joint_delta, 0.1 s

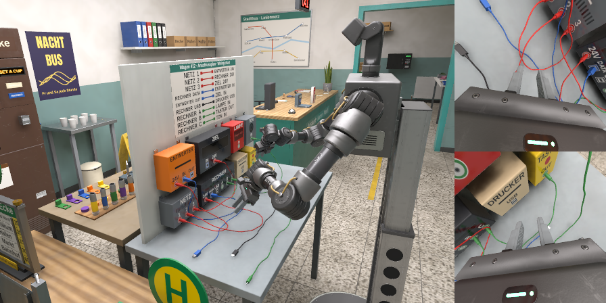R joints 34 26 -51 103 16 -106 64, 577 -269 1032, 43 -42 -80, -61 -78 9, 29. L joints 30 28 -50 103 -58 -83 143, 537 222 955, 59 20 -78, 53 -83 19, 29. Torso joints 934. Base. Camera 92 1343 1622, 37 -87 -32, -92 -38 -3

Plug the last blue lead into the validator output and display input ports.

R489508475498528482583500 L483494588449474487475500 T501 B500500500
